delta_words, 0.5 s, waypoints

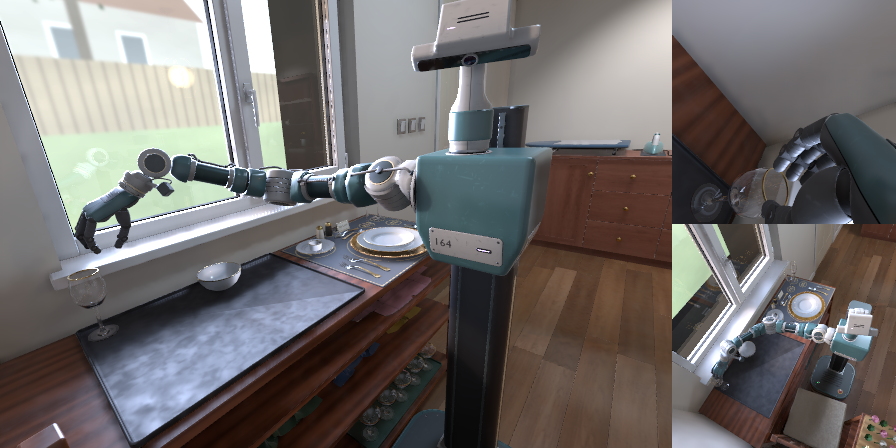R -552 238 685, -32 94 9, -61 -13 -78, 27, tips 15 26 124, 21 68 125, 4 68 125, -13 68 121, -27 70 109. Base. Camera 1245, -2 31 95, 100 7 0

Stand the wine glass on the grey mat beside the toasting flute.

R right 2 near 3 ccw 1 open 1t500500500i499500500r500500500l500500500 B500500500
